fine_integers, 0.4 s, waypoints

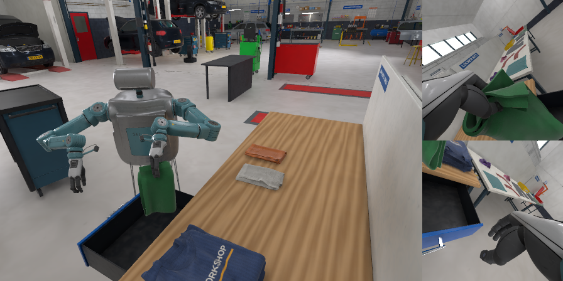R 492 -256 933, 0 0 -100, 100 0 0, 36, tips 15 21 125, 21 72 125, 4 73 125. L 622 125 1059, 37 0 -93, -93 0 -37, 5, tips 18 -35 125, 21 -55 127, 7 -54 126. Base. Camera 1458 279 1623, -89 8 -45, 11 99 -3
49246,-25609,93349,-22232,-22191,-89,3599,1542,2142,12453,2096,7223,12518,395,7259,12504,62191,12479,105949,-20120,20143,-3823,476,1765,-3502,12473,2086,-5524,12657,695,-5432,12631,0,0,0

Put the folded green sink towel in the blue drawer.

49269,-25623,93327,-22233,-22186,-54,3604,1523,2082,12436,2092,7228,12515,391,7263,12500,62213,12438,105954,-20100,20161,-3839,37,2006,-7407,10410,1883,-2622,11170,471,-3908,11783,218,6484,-2155
